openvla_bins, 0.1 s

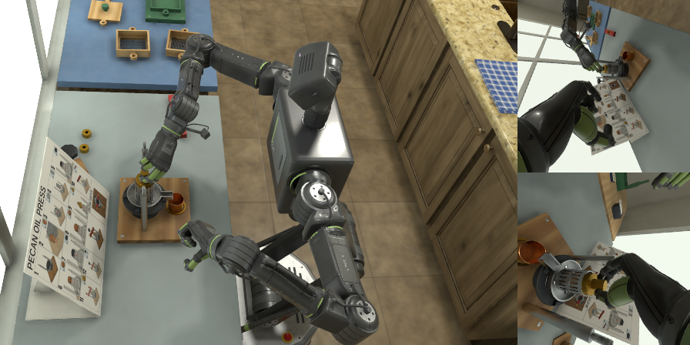R -328 2 1579, -73 48 48, 11 78 -61, 17, tips 16 32 124, 24 64 125, 7 63 125, -10 43 56, -22 42 51. L -180 191 1320, -73 48 48, 11 79 -61, 33, tips 15 -14 109, 16 -81 110, 6 -43 74, -10 -40 66, -21 -39 60. Base. Camera 1447, 15 -63 -77

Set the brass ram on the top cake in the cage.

127 129 130 128 128 128 5 128 128 128 128 128 128 128 128 128 128 128 128 128 128 128 128 128 128 128 128 128 89 128 128 128 128 128 128 128 128 128 128 128 128 128 128 128 128 128 128
